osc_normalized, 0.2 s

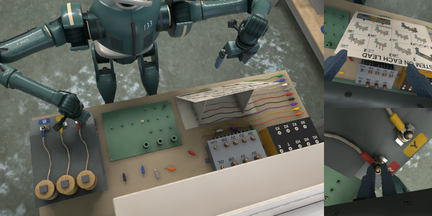R 338 -282 918, -9 -1 -100, -60 -80 7, 12. L 330 349 1182, 0 0 -100, 0 100 0, 110. Base. Camera 763 -142 1987, -35 20 -92, 25 96 11

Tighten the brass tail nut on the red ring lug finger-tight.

[-0.001, 0.002, -0.002, -0.066, 0.001, -0.643, 0.86, 0.000, 0.000, 0.000, 0.000, 0.000, 0.000, -1.00, 0.000, 0.000, 0.000]
